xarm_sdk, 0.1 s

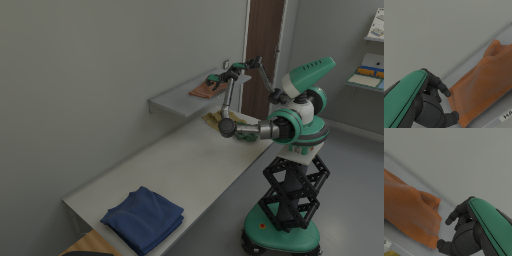R 593 -134 440, 43 4 -90, 90 8 43, 18, tips 15 23 125, 15 70 125, 7 44 74, -10 40 66, -21 39 60. L 591 120 441, 43 -4 -90, -90 10 -43, 18, tips 15 -24 125, 15 -70 126, 6 -44 74, -10 -40 66, -22 -39 60. Base. Camera -398 1482 1170, 55 -65 -53, -77 -64 -2
right.set_servo_cartesian([592.9, -134.4, 439.8, 154.5, -0.3, 94.9])
right.set_gripper_position(162)
right.move_thumb(14.8, 23.4, 124.9)
right.move_index(14.7, 69.7, 125.2)
right.move_middle(6.7, 43.6, 73.9)
right.move_ring(-9.9, 40.4, 65.9)
right.move_little(-21.4, 39.1, 59.7)
left.set_servo_cartesian([591.4, 120.4, 441.4, -154.4, 0.2, -96.0])
left.set_gripper_position(158)
left.move_thumb(15.0, -23.8, 124.8)
left.move_index(15.2, -69.7, 125.5)
left.move_middle(6.2, -43.6, 74.3)
left.move_ring(-9.9, -40.1, 66.1)
left.move_little(-21.6, -38.7, 59.6)
base.move(0.0, 0.0, 0.0)

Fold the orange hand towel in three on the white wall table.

right.set_servo_cartesian([608.3, -136.2, 448.4, 161.2, -0.2, 95.0])
right.set_gripper_position(160)
right.move_thumb(15.0, 23.7, 124.8)
right.move_index(14.8, 70.3, 125.4)
right.move_middle(6.6, 43.8, 74.0)
right.move_ring(-9.9, 40.4, 66.0)
right.move_little(-20.9, 39.2, 59.0)
left.set_servo_cartesian([607.3, 117.8, 449.2, -161.1, 0.0, -96.1])
left.move_thumb(15.0, -23.9, 124.8)
left.move_index(15.2, -69.6, 125.5)
left.move_middle(6.2, -43.8, 74.6)
left.move_ring(-9.9, -40.3, 66.0)
left.move_little(-20.9, -38.6, 59.3)
